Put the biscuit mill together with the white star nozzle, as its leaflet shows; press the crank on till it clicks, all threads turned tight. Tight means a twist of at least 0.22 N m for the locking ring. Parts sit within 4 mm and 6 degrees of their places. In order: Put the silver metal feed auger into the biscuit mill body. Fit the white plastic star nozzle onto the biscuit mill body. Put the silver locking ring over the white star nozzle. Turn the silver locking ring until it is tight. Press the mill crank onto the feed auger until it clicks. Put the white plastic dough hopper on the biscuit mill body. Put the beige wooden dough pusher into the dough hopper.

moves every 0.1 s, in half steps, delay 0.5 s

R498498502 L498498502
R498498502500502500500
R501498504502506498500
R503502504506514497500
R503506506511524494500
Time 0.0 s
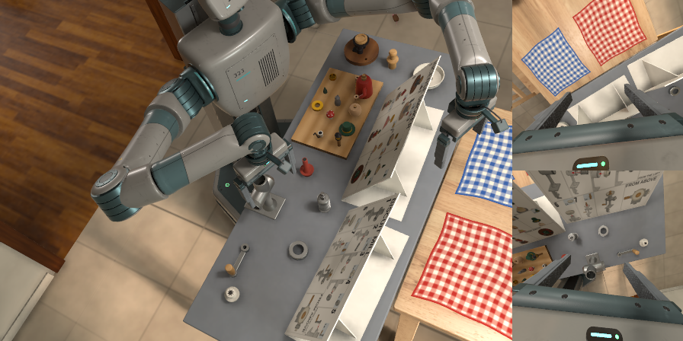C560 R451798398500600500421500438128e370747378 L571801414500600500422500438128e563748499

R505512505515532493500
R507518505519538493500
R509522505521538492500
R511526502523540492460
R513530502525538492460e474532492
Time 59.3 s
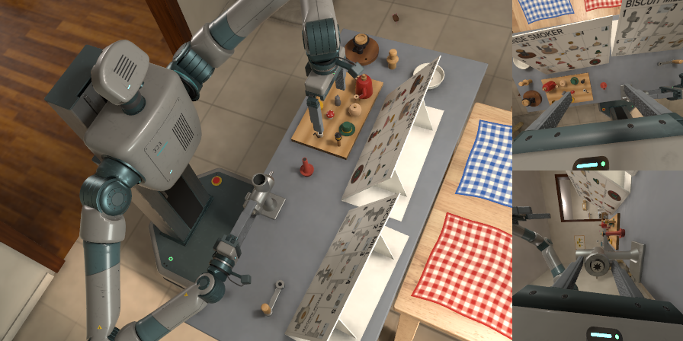C560 R431844407548500588485599508069e321850312 L493781442500600500452500412128e483734523

R498500502512500524490
R498500502527500550500
R498500502542500580500e514462475
R498500502554500600500
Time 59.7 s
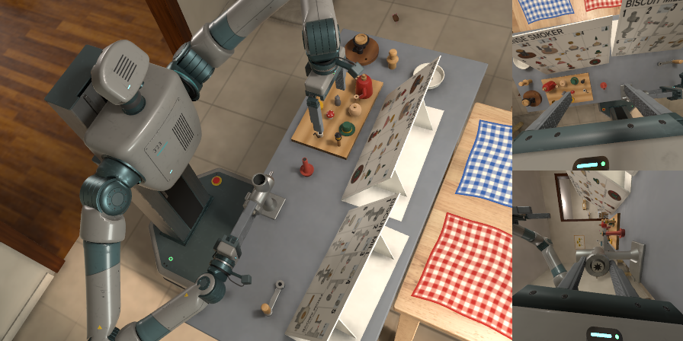C560 R431844407547500588485599508057e322850312 L493781441500600500452500412128e483734523

R498498502560500611500
R498498502563500615500e520452472
R498498502563500615500
R498498502563500617500
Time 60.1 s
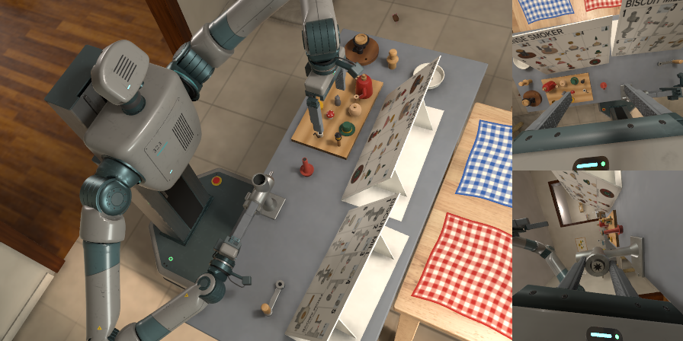C560 R431844407547500588467593518057e322848311 L493781441500600500452500412128e483734523

R498498502563498617500
R500496502563498615500
R500496502563498615500e523458482
R500496502563498615500
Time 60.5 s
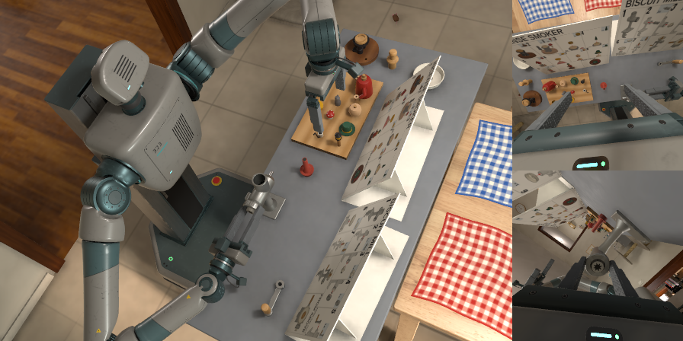C560 R431844407547500588419540543057e324841306 L493781441500600500452500412128e483734523

R502498502563498617500
R502498502563498615500
R502498502563500615500
R502498502563500615500e526462487
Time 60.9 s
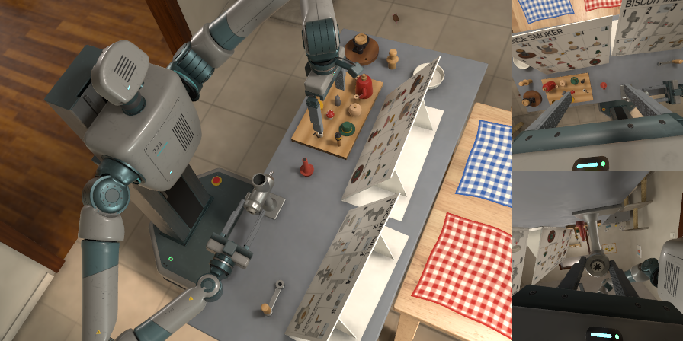C560 R430844407547500588419461544057e327833303 L493780441500600500452500412128e483734523

R502498502563500617500
R502500502563500617500
R502500502563500617500
R502500502563500615500
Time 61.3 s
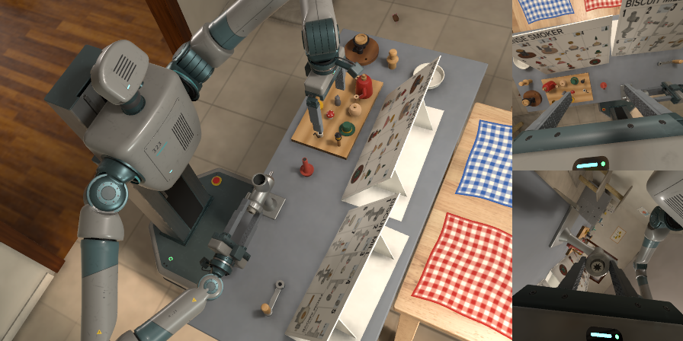C560 R430844407547500588462410521057e331826300 L493780441500600500452500412128e483734523

R502502502563500615500
R502502502563500615500e535458492
R502502502563500617500
R502502502563500617500
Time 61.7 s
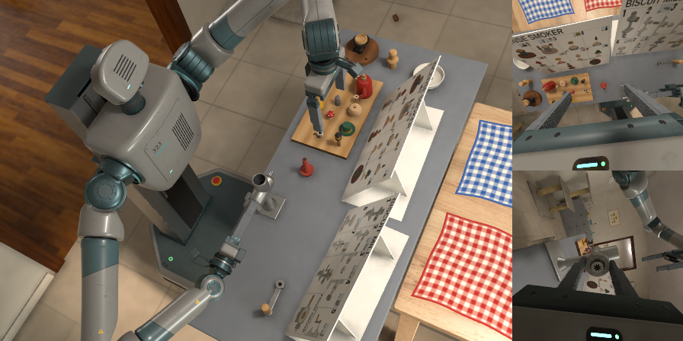C560 R430843407547500588540411478057e334819298 L493780442500600500452500412128e483734523

R500502502563498617500
R501502504563498617500
R501502504561498617500
R501502504560498613500
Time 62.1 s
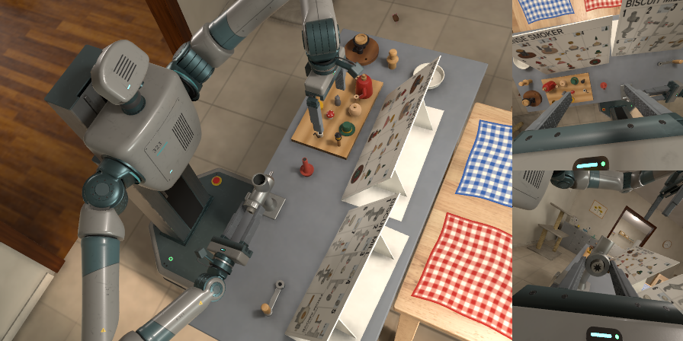C560 R430843407548499588584471454057e338813296 L493781442500600500452500412128e483734523

R499502504551498597500
R499502504539498572500e518488501
R499502504524498543500
hold
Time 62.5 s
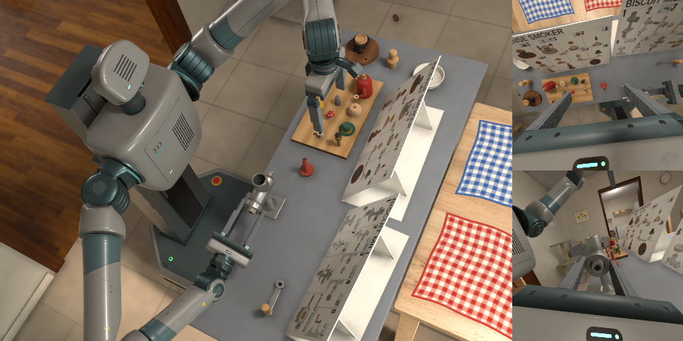C560 R431843407548499588576551459057e344806295 L494781442500600500452500412128e483734523

R498502502503498506500
hold
hold
R499500504500498498512
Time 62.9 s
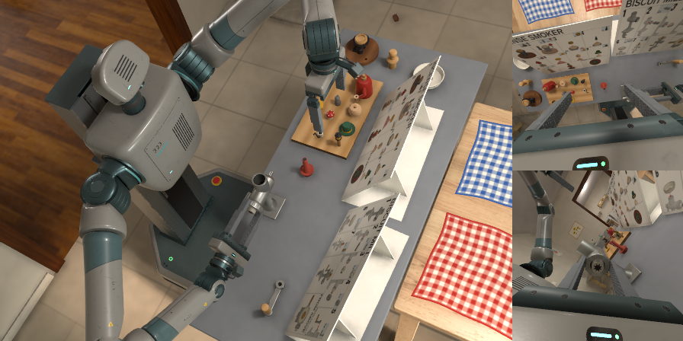C560 R431843407548500588538590479057e348800295 L494781442500600500452500412128e483734523

hold
hold
R498498502
R498498502497500496500
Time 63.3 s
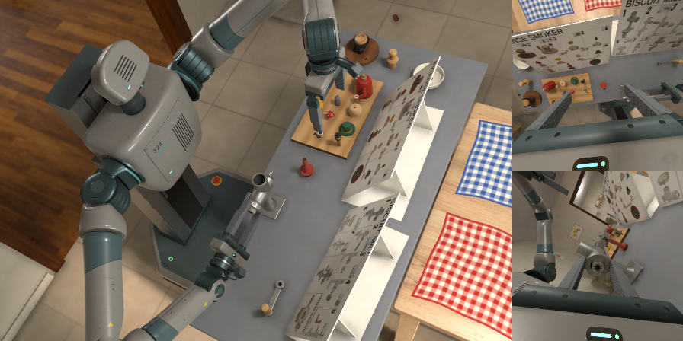C560 R431844407548500588529594484057e348800295 L493780442500600500452500412128e483734523

R498498502486500476500
R498498502473500452500
R498498500458500422500
R498500500446500402500
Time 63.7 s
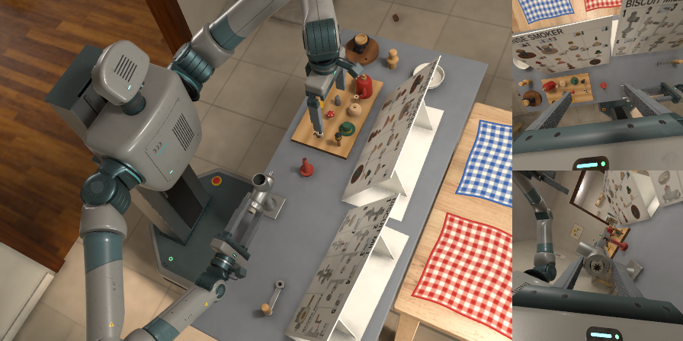C560 R431844408548500588530594484069e349800295 L494781441500600500452500412128e483734523

R498500500440500391500
R498498502440500387500
R498498502440500387500
R498498502440502387500
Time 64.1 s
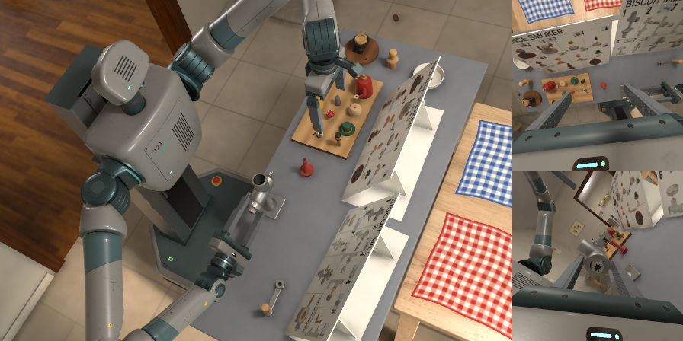C560 R431844408547500588546585475069e347802295 L494780442500600500452500412128e483734523

R498500500438502387500e477536508
R498500500438502387500
R498498502438500387500
R498498502440500387500
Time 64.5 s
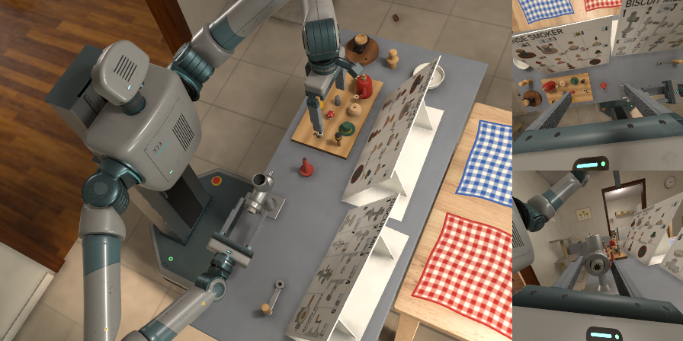C560 R431844408547500588585526455069e342809296 L493780441500600500452500412128e483734524

R500498502440500387500
R500498500440500387500
R498498500440500387500e484534511
R498500500440500387500
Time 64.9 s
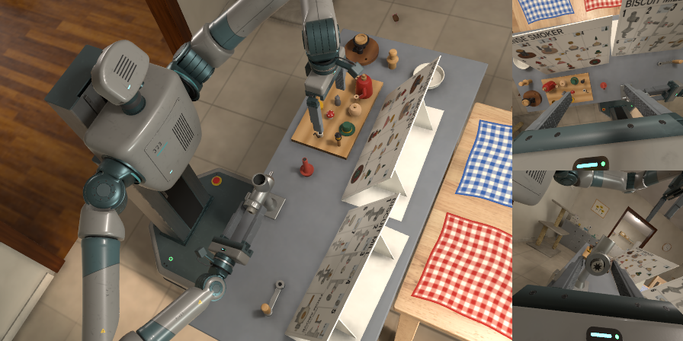C560 R431844408547500588576449459069e337816297 L493780441500600500452500412128e483734524

R498500502440502387500
R498498502440502387500
R498498502440500387500
R498498502438500387500e486536515
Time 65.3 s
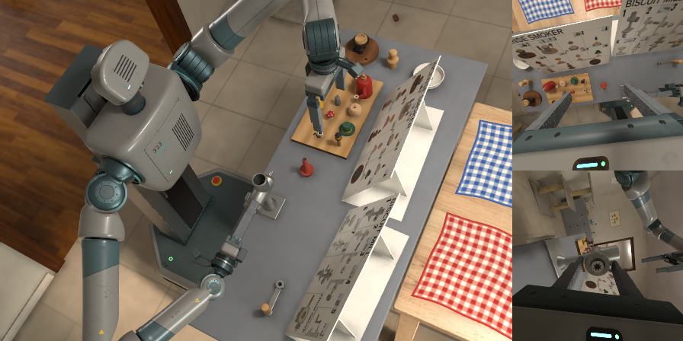C560 R431844408547500588520403489069e334823299 L493781441500600500452500412128e483734524

R500500502438500387500
R498498502440500387500
R498498502440500387500
R498498500440500387500e486542523
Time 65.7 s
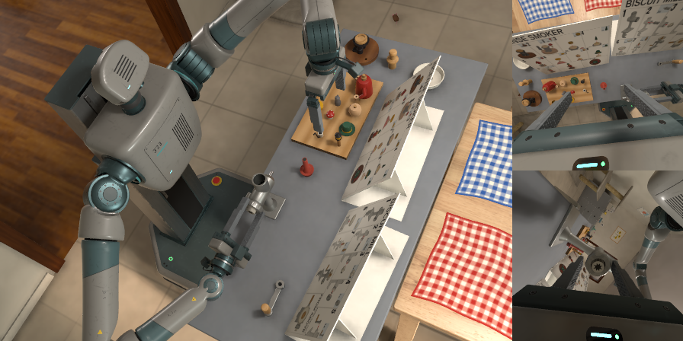C560 R431844408547500588453415525069e330829301 L493781441500600500452500412128e483734524

R498498502438500387500
R500500502438500387500
R500500502440500387500
R500498502440500387500e489552530
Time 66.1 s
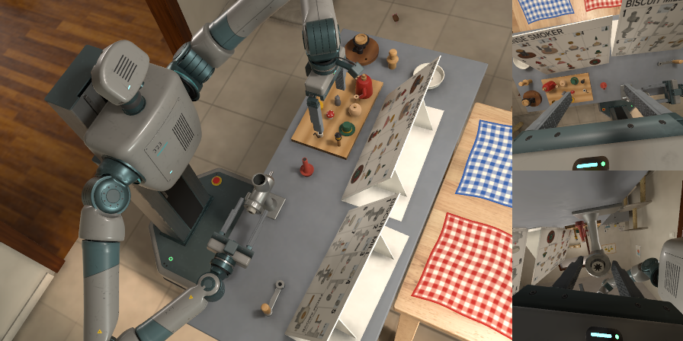C560 R431844408547500588414479546069e327836304 L494781442500600500452500412128e483734523

R498498500440500387500
R498498502440500391500
R498500502449500405500
R498498502461500428500e493550540
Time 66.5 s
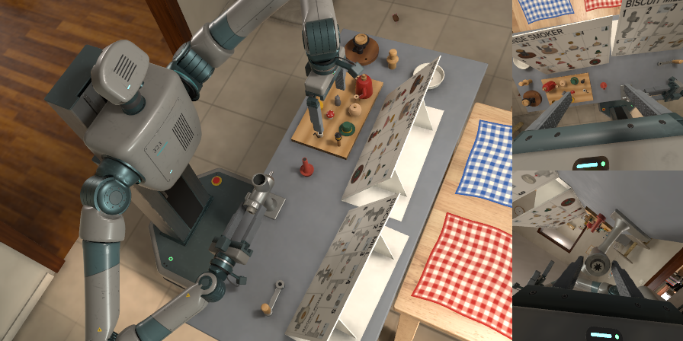C560 R431844408547501588422547541069e324843308 L493780441500600500452500412128e483734524

R500498502476500457500
hold
hold
hold
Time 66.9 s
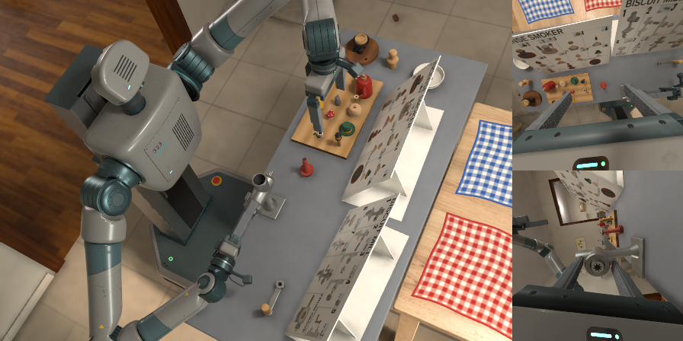C560 R431844408547500588482598509069e322853314 L493781442500600500452500412128e483734523

R498498500500500500460
R498498500500500500460
R498498500500500500460
R498500502500500500490
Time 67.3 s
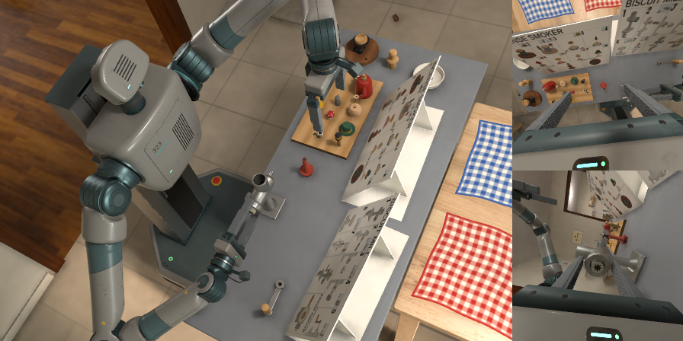C560 R431844408547500588507600496069e321859319 L493780442500600500452500412128e483734523

R498500502503500504490
R498500502512500522490
R498500502527500548500
R498500502542500576500
R498500502551500597500
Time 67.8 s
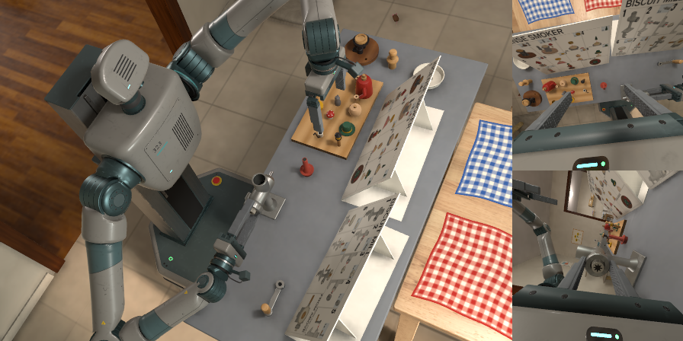C560 R431844408547500588508600496057e321859319 L493781442500600500452500412128e483734523

R498500502557500608500
R498500502560500611500e512450463
R498498502560500613500
R498498502560500613500
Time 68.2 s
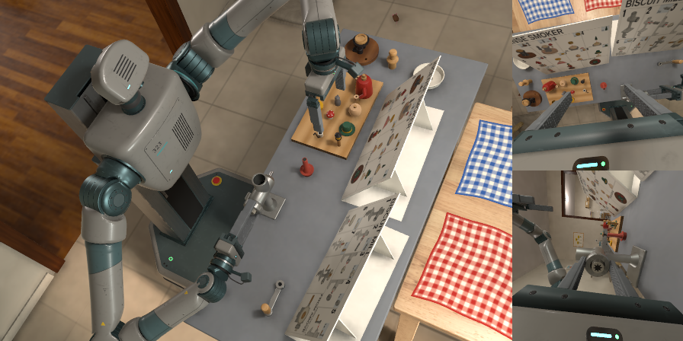C560 R431844408547500588490599505057e321857318 L493781441500600500452500412128e483734523

R498498502560500611500
R498498502560500611500
R498498502560498611500e520452472
R500498502560498611500
